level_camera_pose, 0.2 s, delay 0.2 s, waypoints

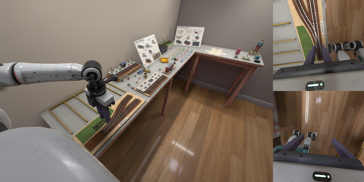R 385 177 -32, 0 100 0, 80 0 -60, 128. L -154 449 344, 0 100 0, 80 0 -60, 28. Base. Head 37 39. Camera 553, 0 63 78, 100 0 0
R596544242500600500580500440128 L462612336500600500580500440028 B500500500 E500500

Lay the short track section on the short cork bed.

L462612336500600500580500440020 B439500500 E496498
